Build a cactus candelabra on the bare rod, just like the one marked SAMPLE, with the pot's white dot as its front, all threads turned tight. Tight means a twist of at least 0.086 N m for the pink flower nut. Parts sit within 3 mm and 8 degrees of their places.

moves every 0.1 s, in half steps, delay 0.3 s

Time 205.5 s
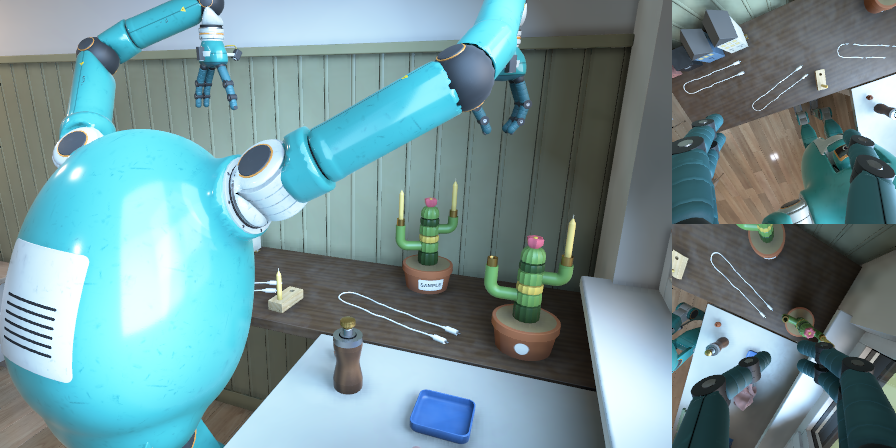C518 R578528492502600502598497518028t500477645i512522647m488522647e547505433 L424519562500600501571500429126t500575645i512426647m488426647e357492553

R406562534500428503500
R406572534500426503500
R405576536500426503500e503504508
R405578536500426503500e501498517
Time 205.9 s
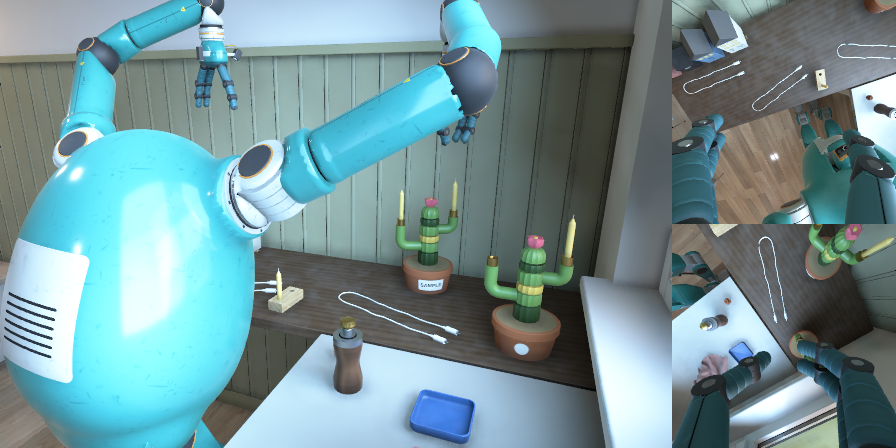C518 R558535499501600502574498567028t500477645i512522647m488522647e547506431 L424519562501600501571500429126t500575645i512426647m488426647e357492553

R405578536500426500500
R405580536500426500500t500499500m500501500
R403578537502426501500
R403576537500426503500e496496563
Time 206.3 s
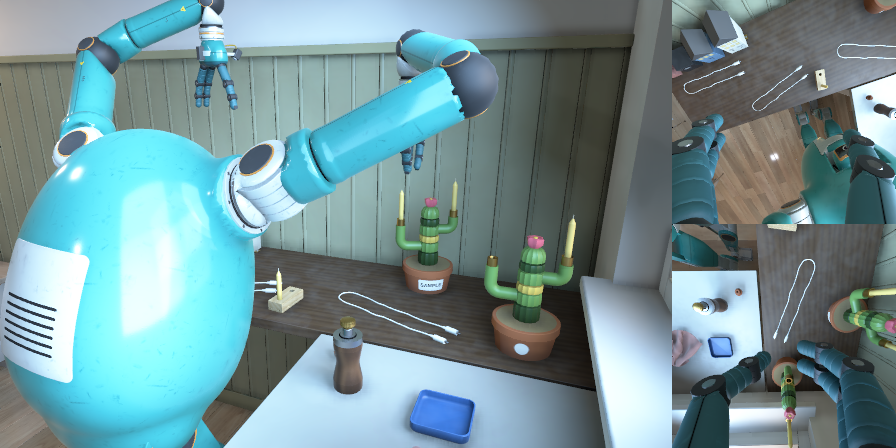C518 R537551506500600501528499596028t500477645i512522647m488522647e548507432 L424519562501600501571500429126t500575645i512426647m488426647e357492553

R405576536500426503500e490494571
R403576535502426501500
R403578535502426501500
R403578535502426501500
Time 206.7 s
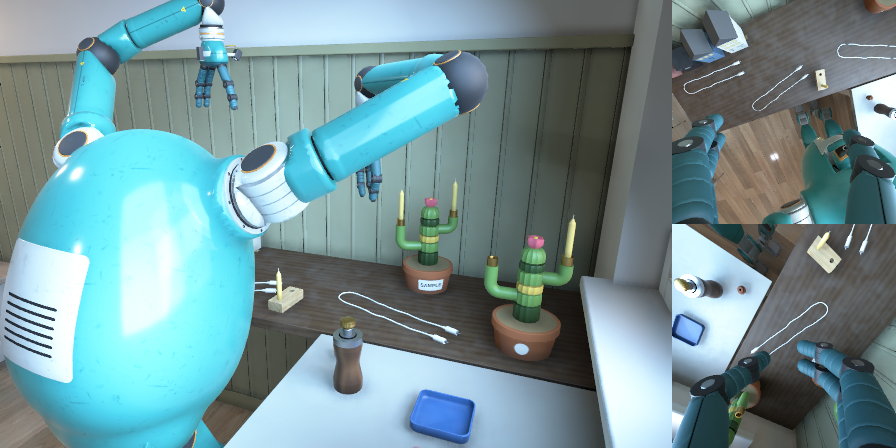C518 R517568514499600500473499596029t500476645i512522647m488523647e547507443 L425519562500600501571500429126t500575645i512426647m488426647e357492553

R402576536502426501500e470516604
R403574535502426501500e461520605
R404574533502428501500
R407574533502430501500
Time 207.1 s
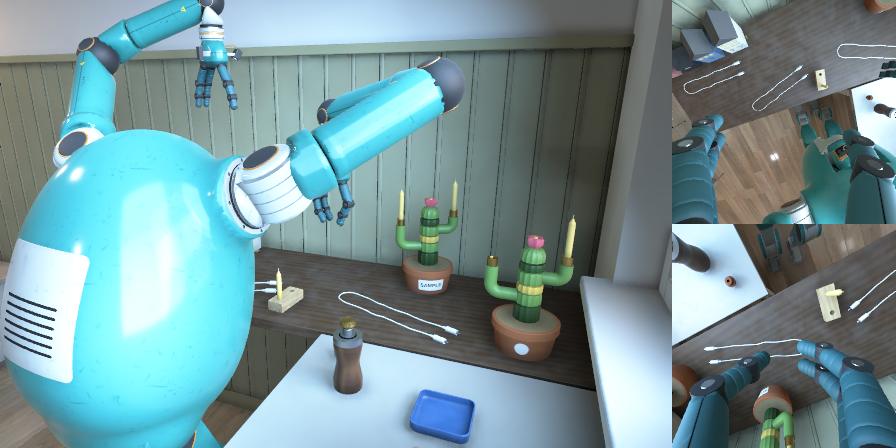C518 R496585521499600500426500567029t500476645i512522647m488523647e544508463 L425519562501600501571500429126t500575645i512426647m488426647e357492553

R415566530502436501500
R428556524503446500500e452532570
R446542519503460500500
R464528514502472501500
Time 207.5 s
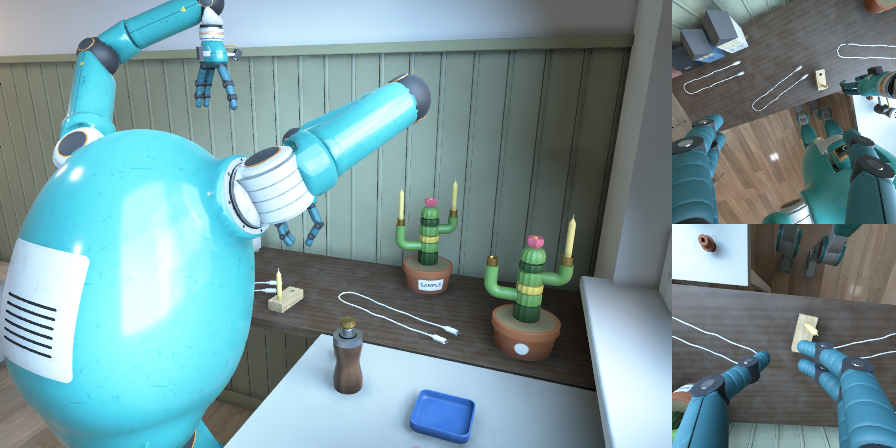C518 R476601528500600499402500519029t500476645i512522647m488523647e534515486 L424519562500600501571500429126t500575645i512426647m488426647e357492553

R481514507502484501500
R493506502
hold
hold
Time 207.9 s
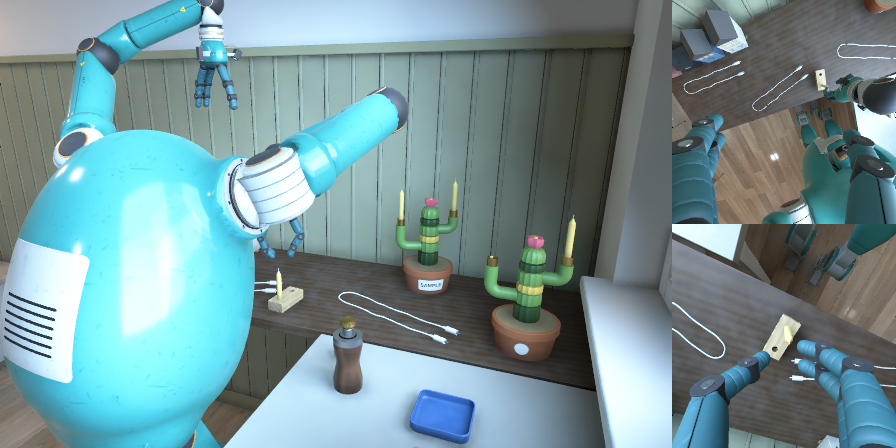C518 R465609532500600500400500491029t500476645i512522647m488523647e525521498 L424519562501600501571500429126t500575645i512426647m488426647e357492553

hold
R500520500
R501540498498500499500
R500556497
R500558500
R500548500e496524510
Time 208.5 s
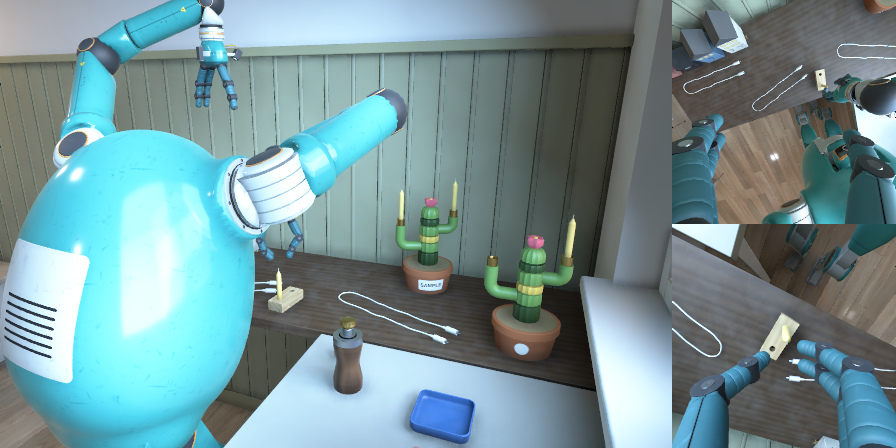C518 R465611532499600501400500491029t500476645i512522647m488523647e525523499 L424519562501600501571500429126t500575645i512426647m488426647e357492553

R501534498e493516508
R498518499e496508505
hold
hold
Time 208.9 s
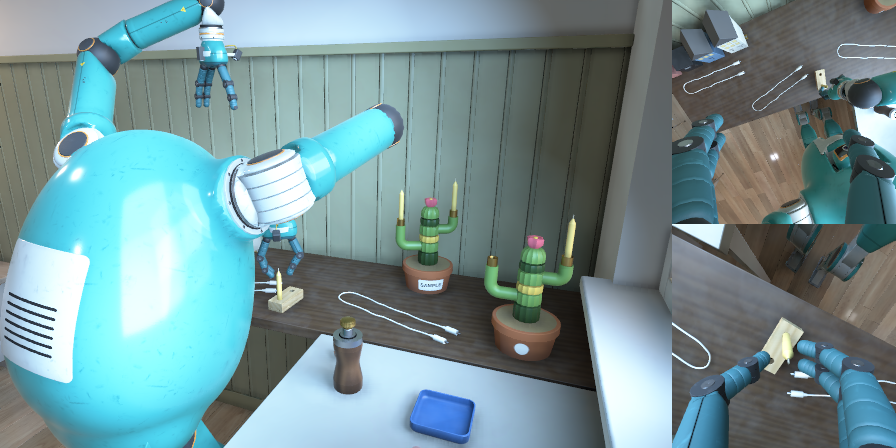C518 R465622532500600499400500490029t500476645i512522647m488523647e523530502 L425519562501600501571500429126t500575645i512426647m488426647e357492553

R502498501
hold
hold
R498500499
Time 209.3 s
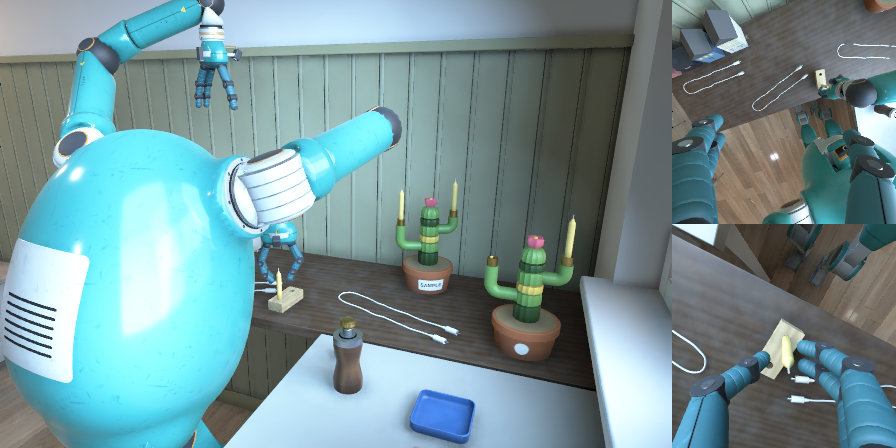C518 R465625532500600500400500490029t500476645i512522647m488523647e523531503 L424519562501600501571500429126t500575645i512426647m488426647e357492553

R498500496t500504500i500495500m500496500
Rt500505500i500494500m500495500
Rt500505500m500495500
Rt500505500i500494500m500495500
Rt500505500i500494500m500495500
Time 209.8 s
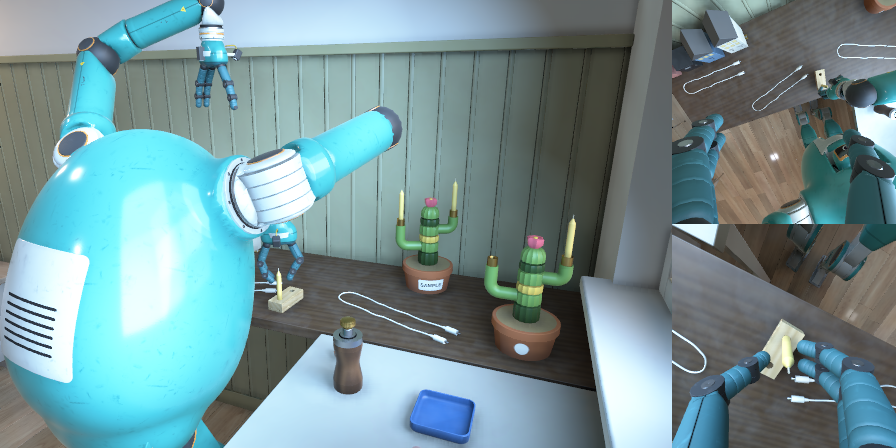C518 R465625531500600500400500491028t500477645i512522647m488522647e523531503 L424519562501600501571500429126t500575645i512426647m488426647e357492553

Rt500505500i500494500m500495500
Rt500505500i500494500m500495500
Rt500505500i500494500m500495500
Rt500505500i500494500m500495500
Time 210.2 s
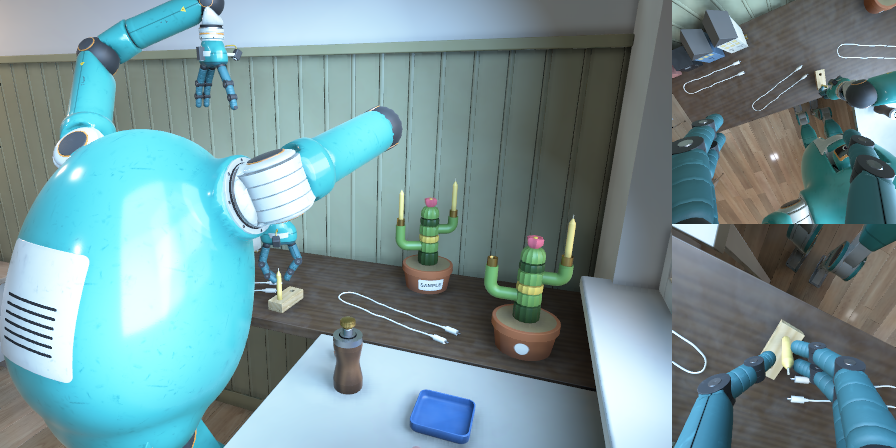C518 R465625531500600500400500491015t500483645i512515647m488516647e523531503 L424519562501600501571500429126t500575645i512426647m488426647e357492553

Rt500505500i500494500m500494500
Rt500502499i500498499m500497499
Rt500503498m500497498
hold
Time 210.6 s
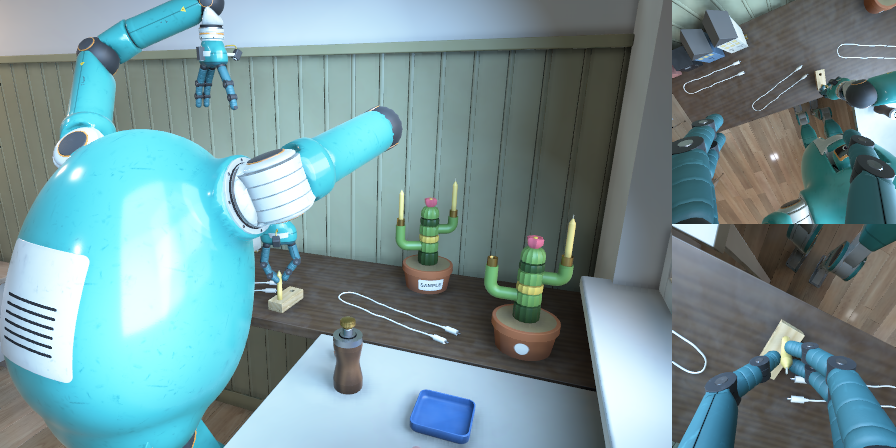C518 R465625531500600500400500491004t500488646i512508647m488512647e523531503 L424519562501600501571500429126t500575645i512426647m488426647e357492553

R500496500t500505498i500498499m500495498
R500492500
R500486500
R500482500
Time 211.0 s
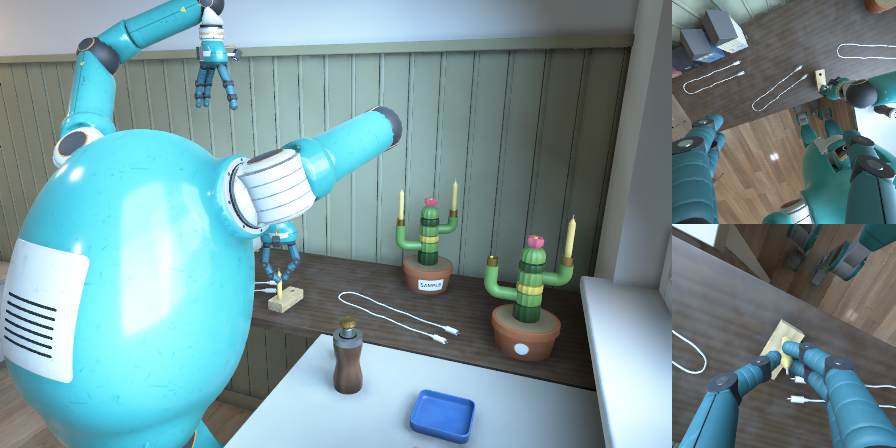C518 R465625531500600500400500491002t500489645i512506646m488511647e523531503 L424519562501600501571500429126t500575645i512426647m488426647e357492553

R500476500
R500470500
R503462500
R507454498500502500500
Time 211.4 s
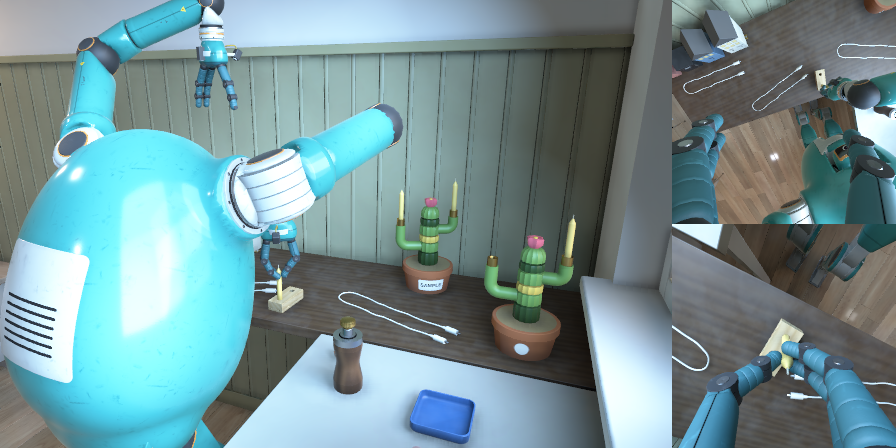C518 R465622531500600500400500490002t500490645i512505646m488511647e523529502 L424519562501600501571500429126t500575645i512426647m488426647e357492553

R528440493500508500500e522458466
R550430485500516500500
R575434475500524500500
R593442470498530499500
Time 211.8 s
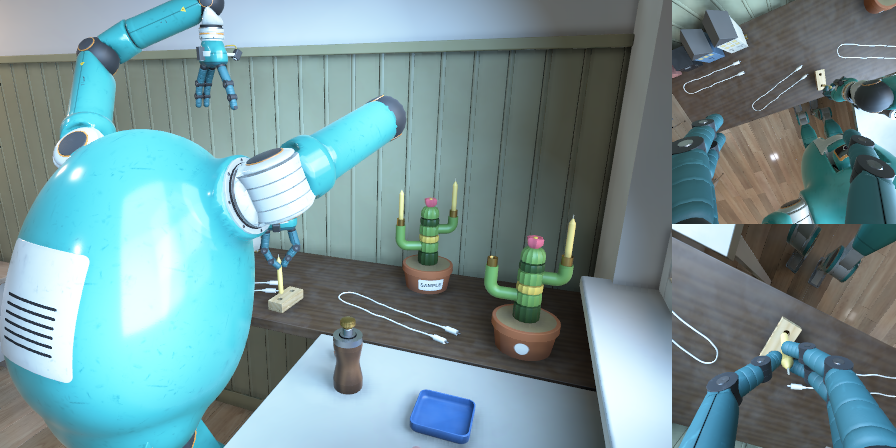C518 R465614531500600500400500491001t500490645i512505646m488511647e525524499 L424519562501600501571500429126t500575645i512426647m488426647e357492553

R604444469498534499500e560470401
R606444468500536500500e551472393
R607442466500534500500i500499500m500494498
R607444466497534500500
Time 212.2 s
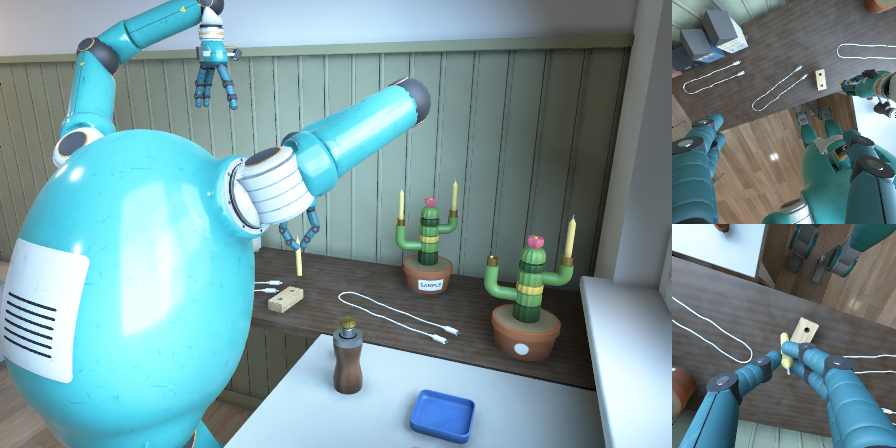C518 R480600526500600500400500508001t500490645i512505646m488511647e536516484 L424519562501600501571500429126t500575645i512426647m488426647e357492553

R608442468498536499500
R608444468498536499500
R607444466498536499500
R607442466498534499500
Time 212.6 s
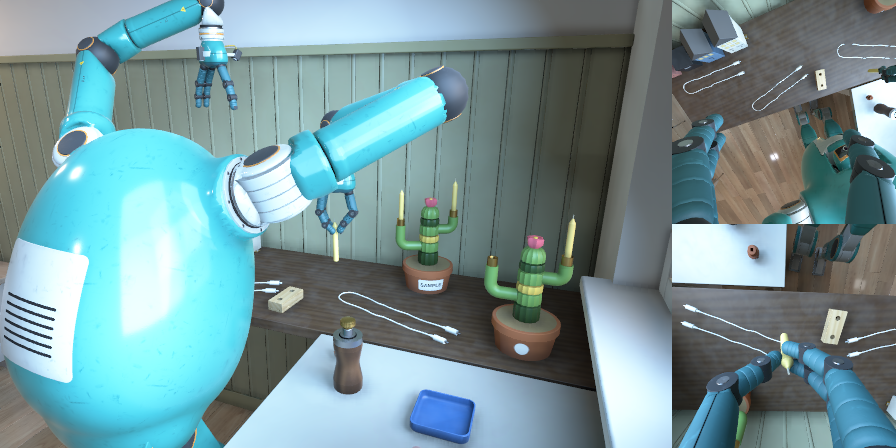C518 R503587519499600500406499533001t500490645i512506646m488511647e547512461 L424519562501600501571500429126t500575645i512426647m488426647e357492553

R607442466500534497500e501500432
R607446466500536497500e499502443
R610454466498536499500e501508453
R615462466498536499500e500508460
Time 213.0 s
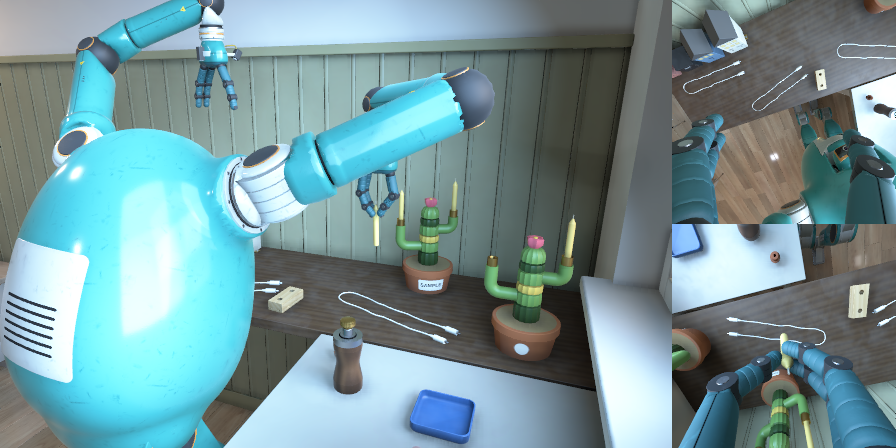C518 R526575512499600500418499557001t500490645i512506647m488511647e551513441 L424519562501600501571500429126t500575645i512426647m488426647e357492553

R618478463498538499500
R618490463498538499500
R615500463500536497500
R608512465500534497500
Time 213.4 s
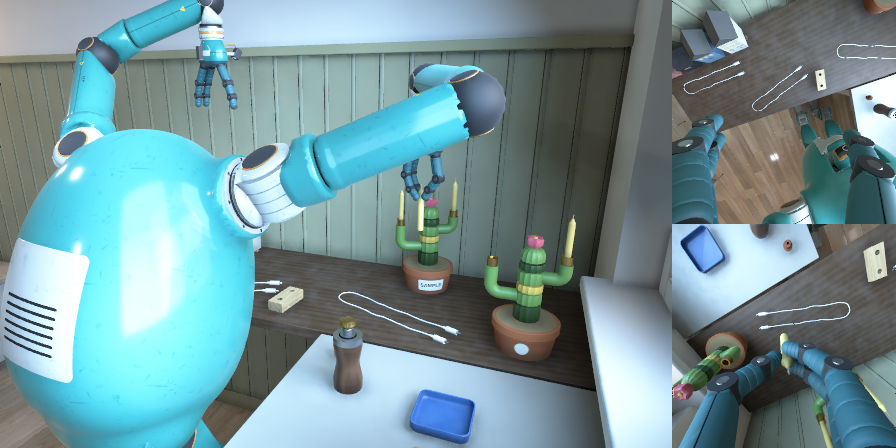C518 R550565504499600500436499577001t500490645i512506647m488511647e551514430 L424519562501600501571500429126t500575645i512426647m488426647e357492553

R596520470500530497500
R576520477498524499500
R554516484498516499500
R535512491500510497500
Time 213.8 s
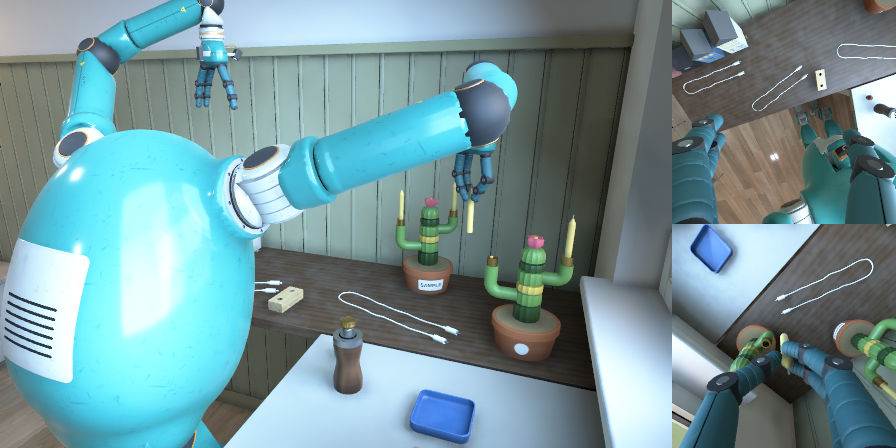C518 R575564496499600500459500591001t500490645i512506647m488511647e551517427 L424519562501600501571500429126t500575645i512426647m488426647e357492553

R518506495
hold
hold
hold
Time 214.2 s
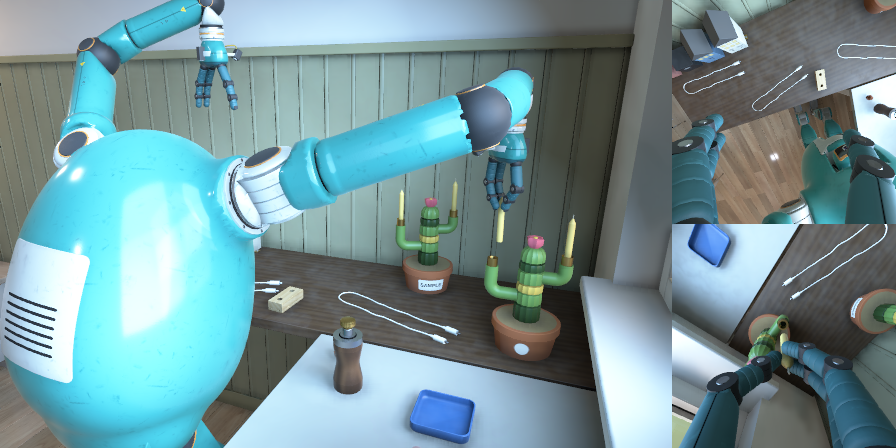C518 R588568492500600500472500596001t500490645i512506647m488511647e552519428 L425519562501600501571500429126t500575645i512426647m488426647e357492553

hold
R497502500502500501500
R494506498
R493508496502500501500
R493508496503500500500
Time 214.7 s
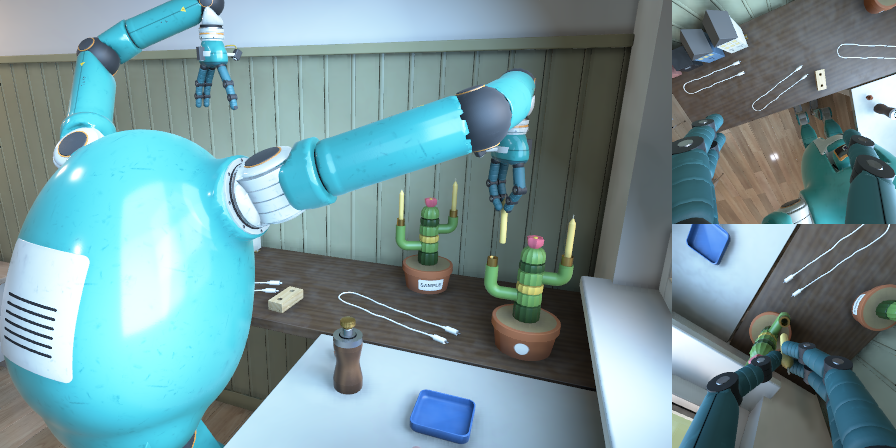C518 R589568492500600500472500596001t500490645i512506647m488511647e552519428 L424519562501600501571500429126t500575645i512426647m488426647e357492553

R493506496504500501500
R493506496
R493508496502500501500
R493510496502500501500
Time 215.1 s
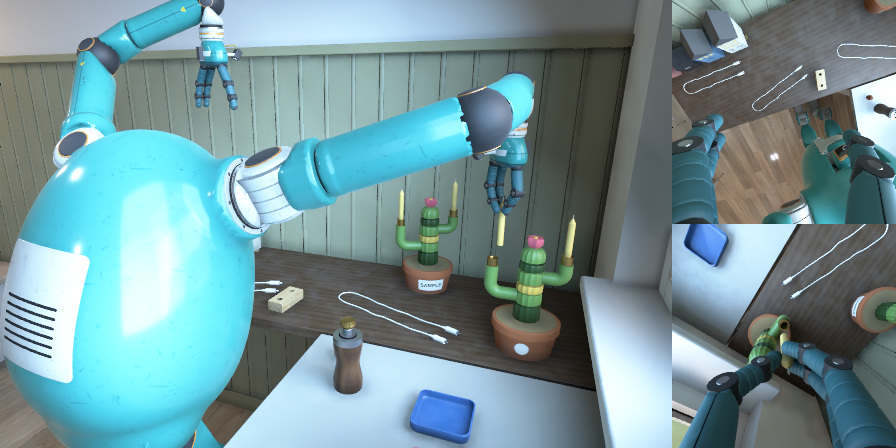C518 R587570491500600501472499596001t500490645i512506647m488511647e552520426 L425519562501600501571500429126t500575645i512426647m488426647e357492553

R493508496502500501500
R494508498503500500500
R496510499503500500500
R497512497502500501500
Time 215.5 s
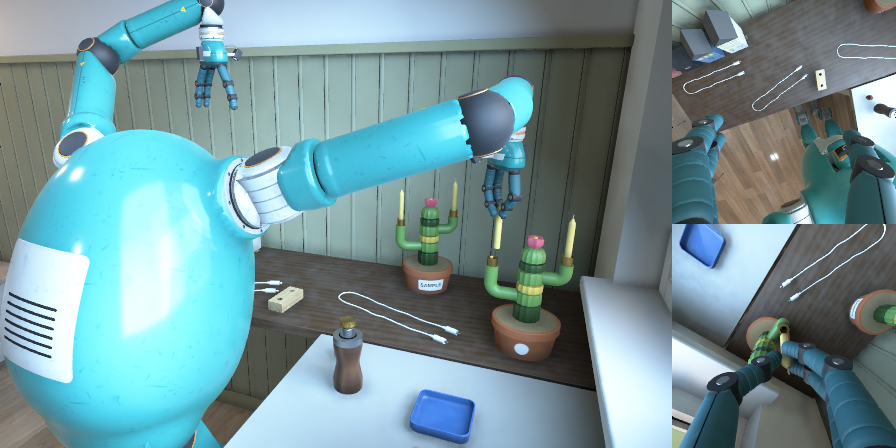C518 R586571491499600503472497596001t500490645i512506647m488511647e552520423 L425519562501600501571500429126t500575645i512426647m488426647e357492553

R498512499
R500510500
R500510500
R500510500
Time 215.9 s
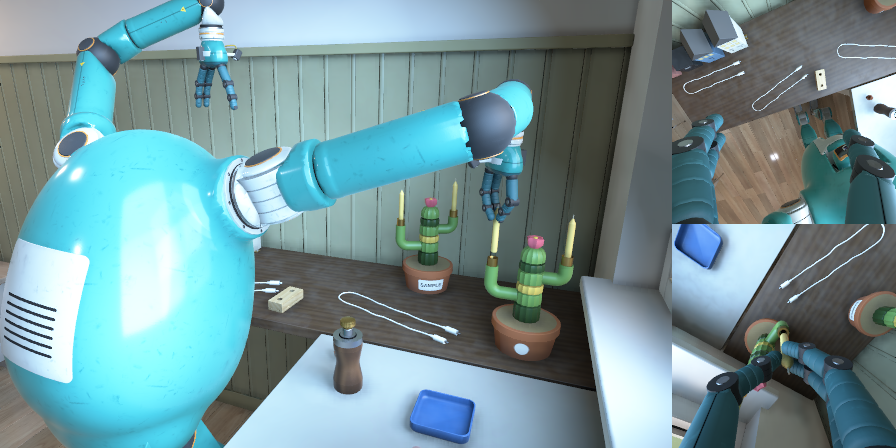C518 R584573490498600505473495596001t500490645i512506647m488511647e552521422 L424519562501600501571500429126t500575645i512426647m488426647e357492553

R500510500
R500510500
R500512500
R500512500
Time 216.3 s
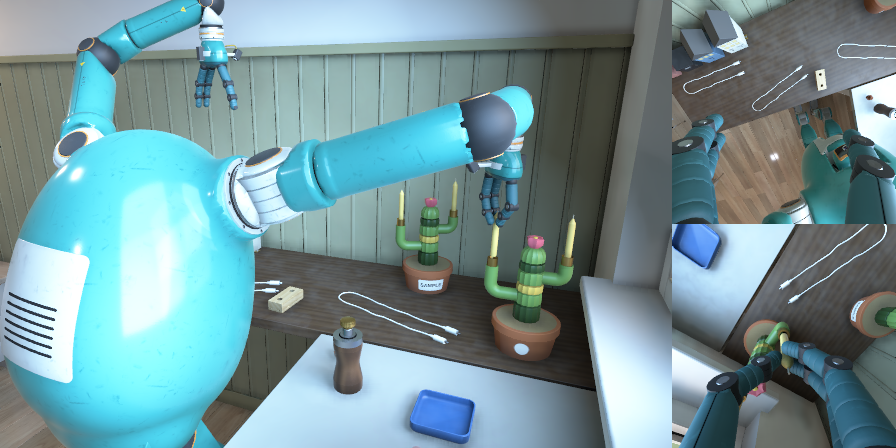C518 R584576490498600505473495596001t500490645i512506647m488511647e552521421 L424519562501600501571500429126t500575645i512426647m488426647e357492553

R500510500
R500510500
R500510500
R500506500
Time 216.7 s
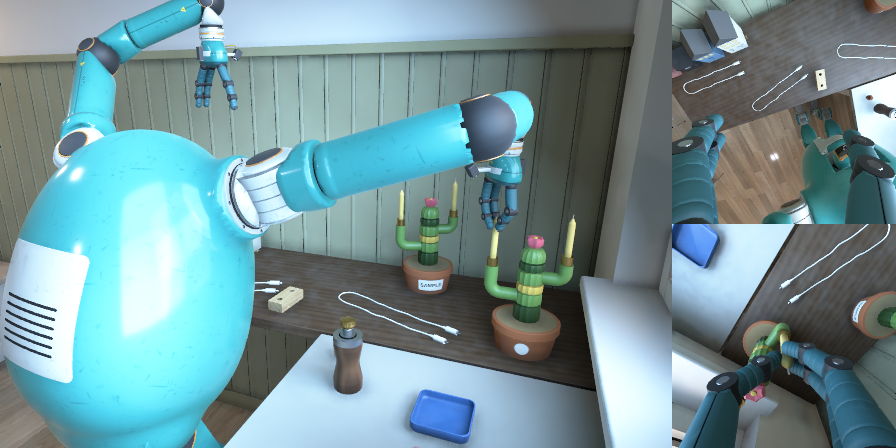C518 R584578490498600505473495596001t500490645i512506647m488511647e552522421 L424519562501600501571500429126t500575645i512426647m488426647e357492553

hold
hold
hold
Rt500502499i500499500m500496499
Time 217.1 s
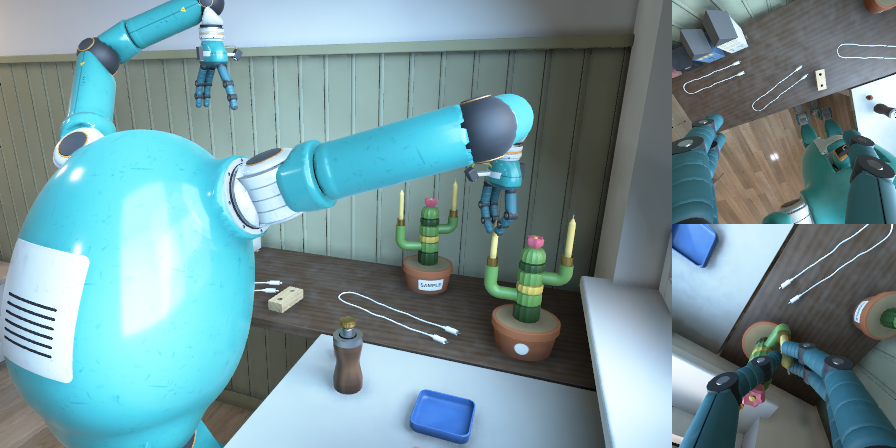C518 R584580490498600505473495596001t500490645i512506647m488511647e552522421 L425519562501600501571500429126t500575645i512426647m488426647e357492553

Rt500501500i500499500m500499500
Rt500499500i500501500m500501500
Rt500497500i500503500m500503500
Rt500496500i500505500m500504500
Rt500494500i500510500m500506500
Rt500490500i500518500m500512499
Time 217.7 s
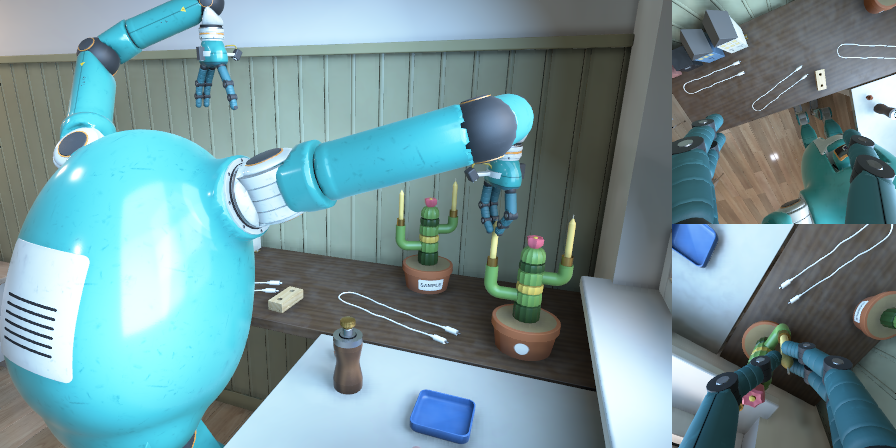C518 R584580490498600505473495596003t500489646i512506647m488512648e552522421 L424519562501600501571500429126t500575645i512426647m488426647e357492553

Ri500518500m500512499
Ri500515499m500510498
Ri500503500m500501500
Ri500497500m500497500
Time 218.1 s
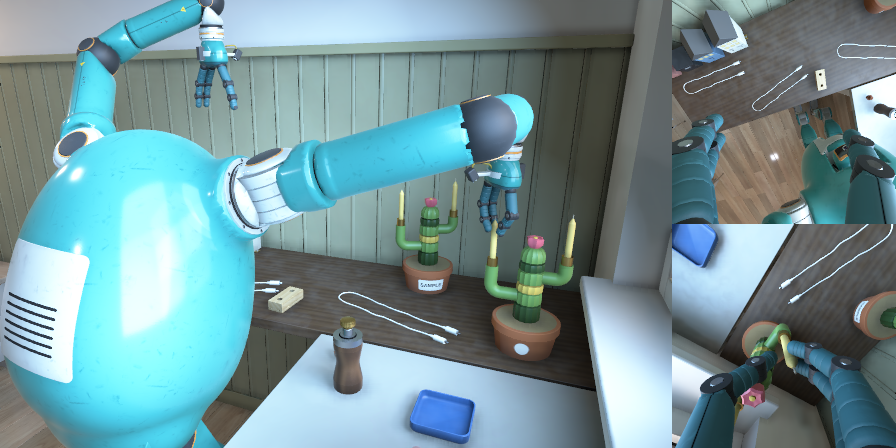C518 R584580490498600505473495596017t500483646i512514647m488519647e552522421 L424519562501600501571500429126t500575645i512426647m488426647e357492553

Rm500495501
Rm500497500
hold
hold
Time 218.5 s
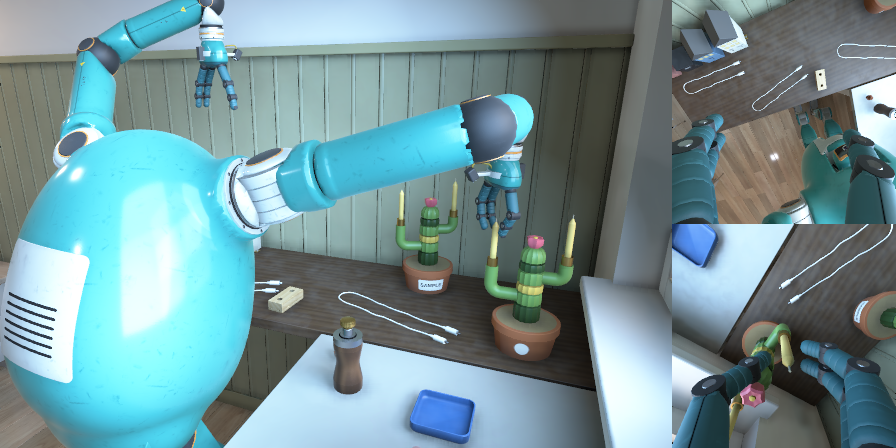C518 R584580490498600505473495596031t500477646i512525646m488525646e552522421 L424519562501600501571500429126t500575645i512426647m488426647e357492553

hold
R500482500
R496460502t500498500i500501500m500501500e496486502
R486442507
